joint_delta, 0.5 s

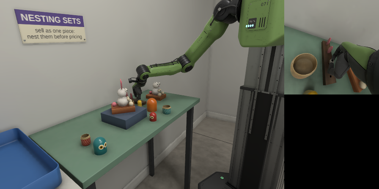R joints 7 38 81 -95 92, 401 -533 27, -5 -1 -100, -17 -98 2, 3, tips 18 34 105, 18 59 107, 6 43 69, -10 41 61. Torso joints 812. Base. Camera 899 374 376, -48 -82 -29, -85 52 -5

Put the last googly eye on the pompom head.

R507512531451497498t500501499i500497499m500501496r500501497 B500500500
